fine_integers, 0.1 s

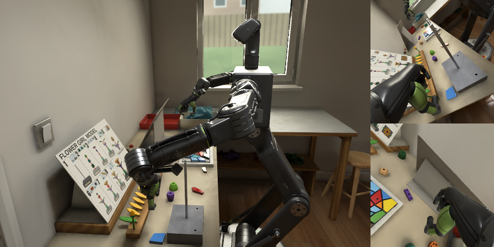R 396 -297 967, 1 0 -100, 95 32 1, 21, tips 16 21 107, 17 72 108, 6 43 74, -10 40 66, -22 39 60. L 309 563 926, 0 0 -100, -15 99 0, 31, tips 16 -15 107, 16 -79 108, 7 -43 74, -10 -41 66, -22 -39 59. Base. Camera 33 1257 1438, 22 -92 -31, -97 -23 -2
39594,-29692,96675,18311,25480,107,2113,1623,2145,10672,1690,7184,10793,617,4332,7423,-1033,4020,6569,-2169,3887,5962,30870,56301,92596,-2402,31318,-36,3082,1617,-1512,10741,1570,-7876,10816,661,-4313,7374,-1032,-4062,6569,-2168,-3876,5923,0,0,0

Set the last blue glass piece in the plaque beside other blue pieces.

39580,-29692,96672,18317,25489,114,2159,1670,2140,10712,1652,7176,10789,619,4322,7358,-1036,4019,6550,-2104,3892,5907,30948,56274,89872,-2387,31296,-23,3096,1615,-1501,10743,1535,-7851,10839,660,-4385,7325,-1035,-4064,6584,-2138,-3877,5923,-10,-23,-2
